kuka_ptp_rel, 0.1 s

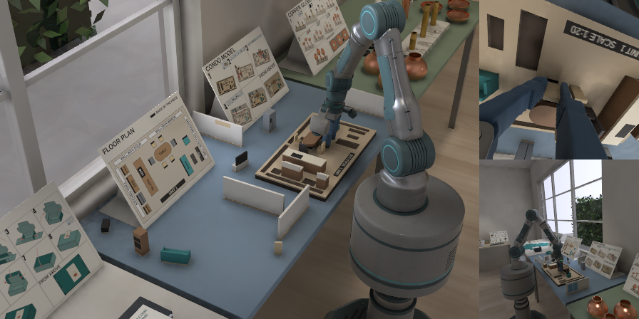R joints 36 25 126 12 28 -48, 392 -229 55, 7 7 -100, -2 100 7, 22. Torso joints 118. Base. Camera -416 1711 1463, 42 -69 -58, -86 -52 -1

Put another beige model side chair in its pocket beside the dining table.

PTP_REL {A1 -0.02, A2 0.24, A3 0.29, A4 0.41, A5 -0.76, A6 -0.44}
GRIP(16.1)
